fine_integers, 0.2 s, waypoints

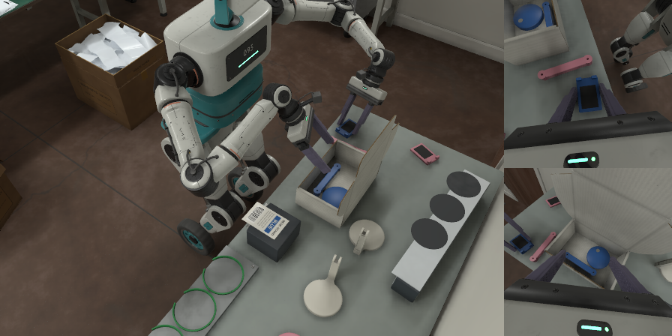R 491 -67 157, 56 26 -79, 43 -90 0, 108. L 438 205 20, -7 -51 -86, -99 13 0, 55. Base. Camera 825 -879 1141, -38 50 -78, 80 60 -1
49144,-6748,15745,-27754,-6275,-9540,10778,43774,20479,1962,17729,-20236,4899,5488,0,0,0

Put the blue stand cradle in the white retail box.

47680,-10532,15253,-27341,-7374,-9272,10778,43775,20210,5366,18211,-19891,5069,4488,1,1,-1
